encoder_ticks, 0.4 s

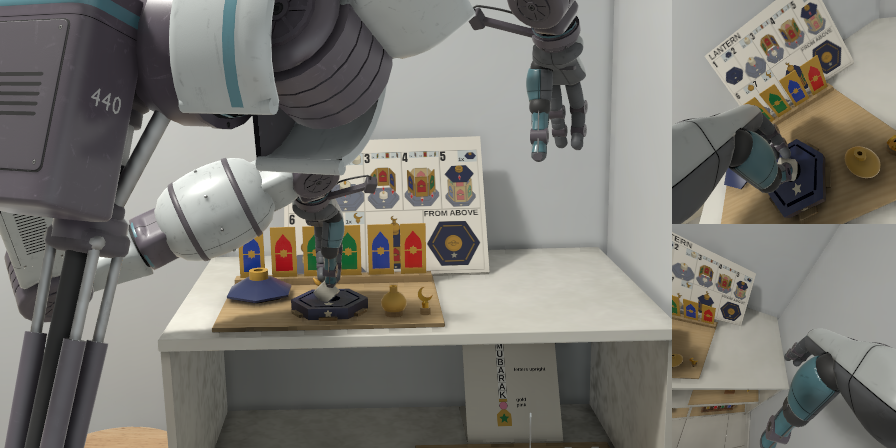R joints -10 135 24 124 72 -40 78, 664 -259 327, 0 0 -100, 100 0 0, 119, tips 21 -14 152, 30 130 154, 6 130 154. L joints 54 30 -42 113 9 -102 69, 698 153 71, 1 0 -100, -88 -48 -1, 13, tips 22 -47 151, 30 -75 153, 6 -85 153. Torso joints 486. Base. Camera -665 -644 513, 85 49 -21, 49 -87 -4
1940,3580,2317,3456,2863,1592,2934,119,21,-14,152,30,130,154,6,130,154,2665,2390,1568,3330,2147,889,2837,13,22,-47,151,30,-75,153,6,-85,153,486,0,0,2048

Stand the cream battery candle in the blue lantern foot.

1940,3580,2317,3455,2863,1592,2934,119,21,-14,152,30,130,154,6,130,155,2664,2391,1569,3329,2149,890,2836,19,21,-39,153,30,-73,154,6,-82,154,486,0,0,2048
